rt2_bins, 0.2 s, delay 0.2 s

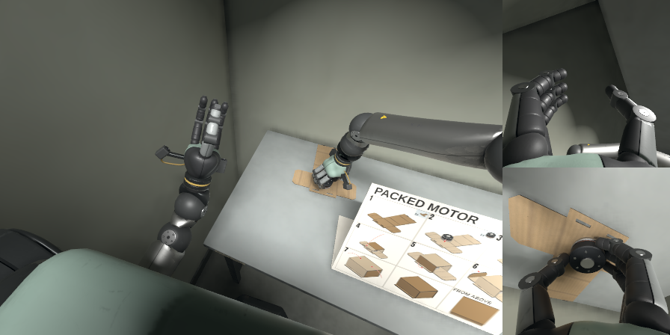R 651 -133 34, 12 6 -99, -47 88 0, 53, tips 0 -35 144, 23 23 145, 0 36 147, -23 33 147. L 439 191 438, 55 -15 82, -78 -45 44, 60, tips 0 40 145, 23 -38 147, 0 -38 147, -23 -38 147. Base. Camera 126 22 686, 60 18 -78, 28 -96 0

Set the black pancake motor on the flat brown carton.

0 128 127 136 128 128 131 139 128 125 128 128 131 128 128 131 128 128 131 128 128 128 128 128 128 128 136 128 128 128 128 128 128 128 128 128 128 128 128 128 128 128
